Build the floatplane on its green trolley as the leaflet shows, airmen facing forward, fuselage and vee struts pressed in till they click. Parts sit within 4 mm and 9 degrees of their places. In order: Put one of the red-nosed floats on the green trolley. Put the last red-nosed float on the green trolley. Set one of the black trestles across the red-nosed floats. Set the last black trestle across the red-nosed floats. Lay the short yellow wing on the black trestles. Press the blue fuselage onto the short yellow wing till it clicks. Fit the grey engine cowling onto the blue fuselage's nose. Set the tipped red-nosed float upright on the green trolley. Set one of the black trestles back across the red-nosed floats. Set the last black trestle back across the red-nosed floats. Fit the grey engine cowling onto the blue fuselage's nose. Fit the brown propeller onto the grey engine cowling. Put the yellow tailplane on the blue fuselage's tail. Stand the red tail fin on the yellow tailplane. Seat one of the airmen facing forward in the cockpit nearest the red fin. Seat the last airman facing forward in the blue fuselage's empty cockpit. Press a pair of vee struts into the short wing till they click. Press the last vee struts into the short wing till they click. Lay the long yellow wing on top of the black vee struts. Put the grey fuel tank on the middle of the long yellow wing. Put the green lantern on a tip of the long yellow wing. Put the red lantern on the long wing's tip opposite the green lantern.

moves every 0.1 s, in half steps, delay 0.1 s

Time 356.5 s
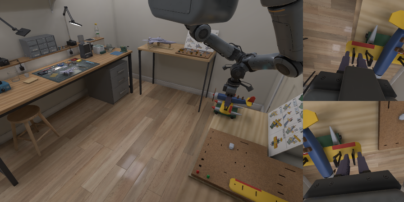C533 R618643464500600500451500413026e626548394 L647643516500600500451500413026e569546502

R501460498 L500462500
R503450490 L499438502
R505452476 L499420502
R514462446e532482451 L500426500
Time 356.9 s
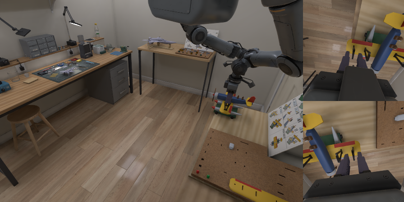C533 R618635462500600500451500413026e628547390 L647633516500600500451500413026e562552501

R519474418e551462430 L500442500
R522480399e549456413 L502462496
R522482395e530464401 L501480498
R522484395 L500492500
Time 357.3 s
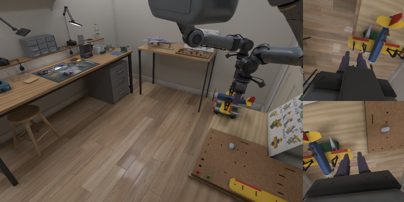C533 R621629447500600500451501413026e636540377 L647622516500600500451500413026e560553499

R524484395
R524484395
R522484395
R521484396
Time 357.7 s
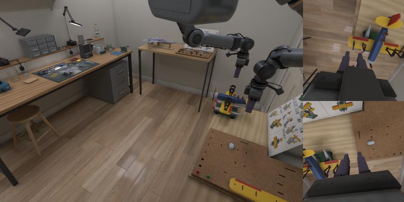C533 R627625423500600500451500413026e638533354 L647621516500600500451500413026e560553499

R521484401
R520486416
R516490437
R509494460
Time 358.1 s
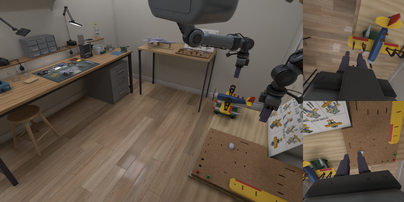C533 R631622402500600500451500413026e635522334 L647621516500600499451499413026e560553499

R505496478
hold
hold
hold
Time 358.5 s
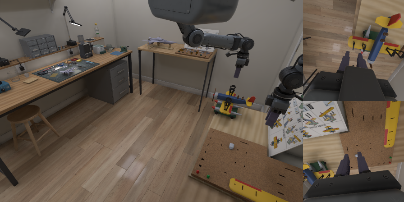C533 R633621396500600500451500413026e633518328 L647621516500600500451500413026e560553499

B502503499
B509512496
B517524492
B525534488
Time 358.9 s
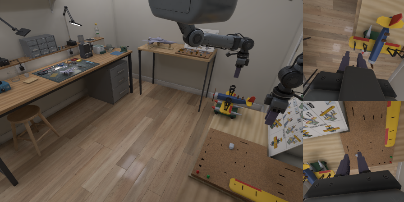C533 R633621398500600500450500413026e633518331 L649621519500600499450499413026e561553501

B531541485
B534545484
R500500500 B534545485
B530541486
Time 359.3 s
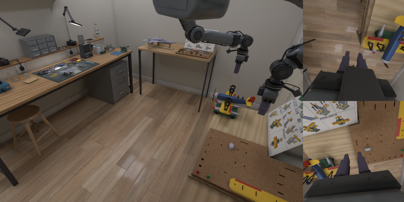C533 R635621420500600500446500416026e632518353 L657621540500600500446500416026e569553528

B525533488
B517523492
B508511496
hold
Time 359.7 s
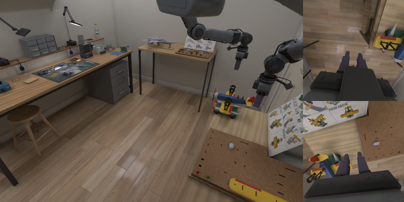C533 R637621431500600500443500418026e632518363 L662621550500600500444500417026e574553539

hold
hold
hold
hold
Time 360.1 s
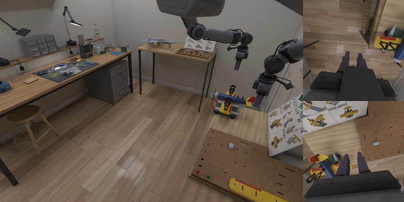C533 R637621430500600500443500418026e632518363 L662621549500600500444500417026e574553540

hold
R497508483500500500540 L491508509500508500500
R494516463500500500540 L480520521500516500500
R486528439500498500540 L466534537500526500500
R483536422500498500540 L455544549500536500500
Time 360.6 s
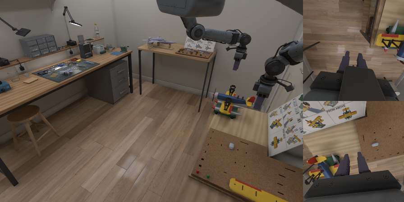C533 R636623426500600500443500418026e630517361 L660623552500600500439500421026e572554541

R481540410500498500540 L449550557500542500500
R483542406500498500531 L449550557500544500500
R483542406501498498500 L458540548500536500500
R483542406503498499500 L469530534500526500500
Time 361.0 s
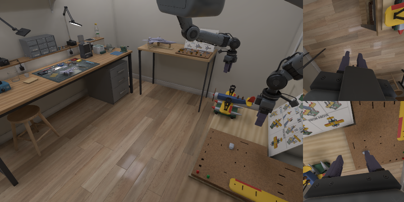C533 R632631407500600499445499417066e623511352 L649633564500600500418500443026e565556548

R481542405500498500500 L481518520500516500500
R483542406500498500500 L490510511500508500500
R483542406500498500500
R481542405500498500500
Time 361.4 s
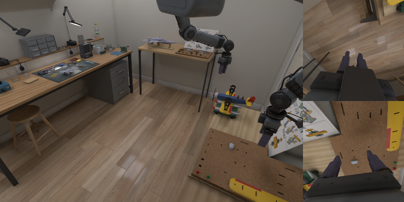C533 R628641386500600500446500416080e618507347 L645638569500600500411500455026e563557552

R483542406500498500500 L500500500500500500500
R481542405500498500500
R480542407501498498500
R480542407500498500500
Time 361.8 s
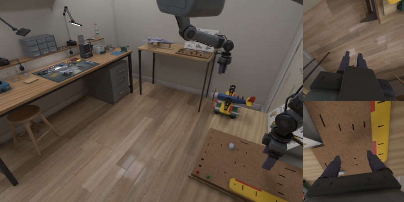C533 R624651365500600500448500415080e615508346 L645638569500600500410500456026e563557552

R482542408500496500500
R484540411
R484536429
R489530450
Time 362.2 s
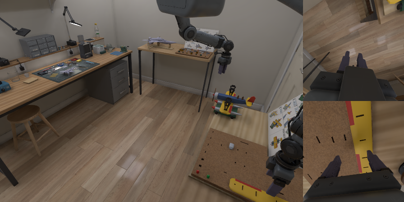C533 R619661342500600501450500414080e611517348 L644638569500600500410500455026e563557552

R496524473
R499516488
R501508498
hold
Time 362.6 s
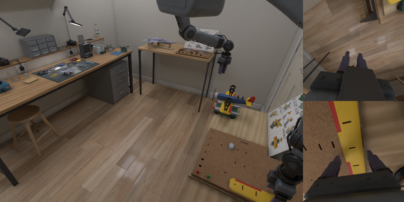C533 R618666337500600501450501414080e610521349 L644638569500600500410500455026e563557552

hold
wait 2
R501500498
hold
R501500498500498500500
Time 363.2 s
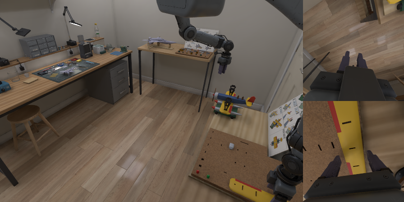C533 R618666337500600500450500414080e610521349 L644638569500600500410500455026e563557552

hold
R500500500500500500500
hold
R499506502
R499520502
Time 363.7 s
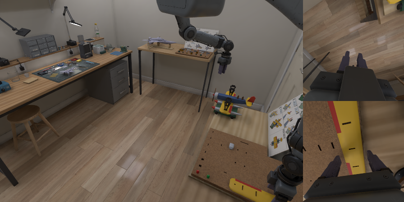C533 R618666337500600500450500413080e610521349 L644638569500600500410500455026e563557552

R499526502
R499520502
R500510500e506512510
R500504500e506504505
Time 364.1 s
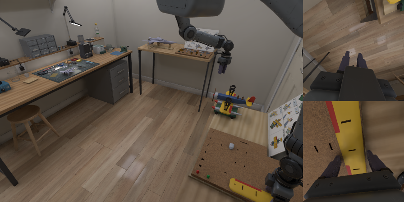C533 R618670337500600501450500413080e610527352 L644638569500600500410500455026e563557552

hold
hold
R501500498500500500460
R500500500500500500460
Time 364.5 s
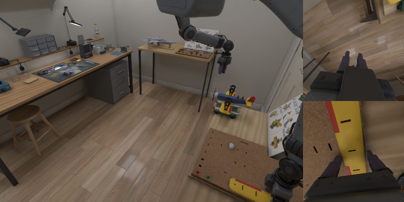C533 R618671337500600500450500413080e610527352 L644638569500600500411500455026e563557552

R500500500500500500460
R500500500500500500460
R500500500500500500490
R500500500500500500490
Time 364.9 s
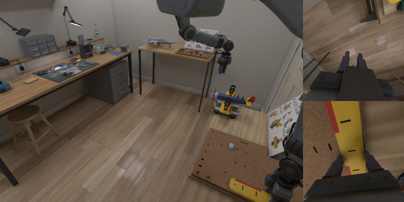C533 R618671337500600500450500413065e610527353 L644638569500600500410500455026e563557552

R500500500500500500490
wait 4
R500482500
R500460504500502500500
R504434515500506500500
R505420534500510500500
